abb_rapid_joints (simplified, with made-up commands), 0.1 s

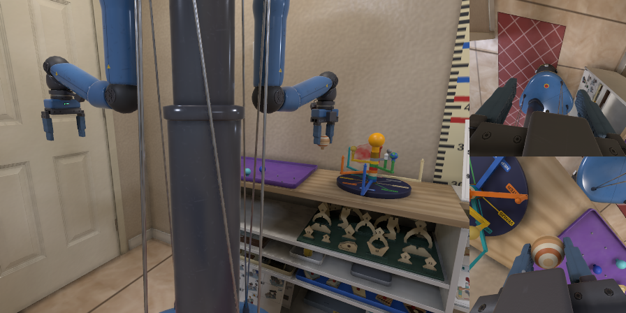R joints 60 -8 116 0 -107 106, 240 -491 182, 0 0 -100, -25 97 0, 48. L joints 54 -6 119 1 -112 -3, 278 450 226, 2 2 -100, 76 -65 0, 94. Torso joints 808. Base. Camera -704 6 339, 97 -15 -21, -15 -99 -1
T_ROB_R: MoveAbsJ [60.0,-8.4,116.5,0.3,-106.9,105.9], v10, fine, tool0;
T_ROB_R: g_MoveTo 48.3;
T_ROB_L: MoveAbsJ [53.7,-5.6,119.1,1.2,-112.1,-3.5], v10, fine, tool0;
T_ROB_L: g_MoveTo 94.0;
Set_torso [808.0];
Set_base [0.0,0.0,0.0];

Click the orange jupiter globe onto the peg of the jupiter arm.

T_ROB_R: MoveAbsJ [69.7,-5.5,114.5,-0.1,-107.9,98.5], v400, fine, tool0;
T_ROB_R: g_MoveTo 38.5;
Set_base [-0.1,0.0,0.0];
